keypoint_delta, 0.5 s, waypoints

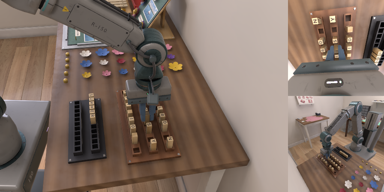R 23 554 518, 1 100 0, -98 1 -18, 13. Camera 611, 2 68 73, 100 -3 0

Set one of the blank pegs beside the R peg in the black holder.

R444449493488499499514499503
